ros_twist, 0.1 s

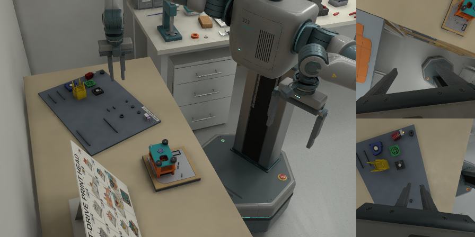R 516 -388 120, 1 0 -100, -84 54 0, 32. L 453 346 251, 0 0 -100, 0 -100 0, 128. Base. Camera 1342 647 1043, -58 -49 -66, -67 74 4

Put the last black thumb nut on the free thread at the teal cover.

right_twist: {linear: {x: -0.087, y: -0.256, z: -0.066}, angular: {x: 0.01, y: -0.01, z: 1.43}}
right_gripper: {position: 0.032}
left_twist: {linear: {x: 0.000, y: -0.004, z: 0.001}, angular: {x: 0.00, y: 0.00, z: 0.00}}
left_gripper: {position: 0.128}
cmd_vel: {linear: {x: 0.000, y: 0.000}, angular: {z: 0.00}}
